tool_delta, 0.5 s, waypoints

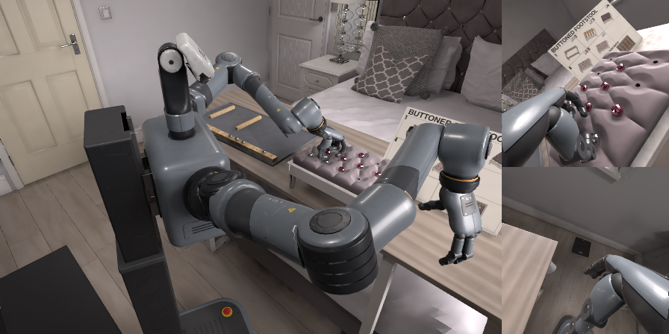R 406 524 512, -16 89 42, 34 45 -83, 96, tips 17 -13 122, 29 102 125, 6 107 124, -18 107 121. L 268 617 957, 1 100 0, -89 1 -45, 15, tips 17 -25 107, 26 -68 109, 6 -44 72, -13 -41 64. Base. Camera 767, -1 56 83, 100 2 0

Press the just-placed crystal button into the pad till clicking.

R499500499t500500500i501503498m500500500r500500500 L500500512499500499501t500500500i500500500m500500502r500500502 B500500500
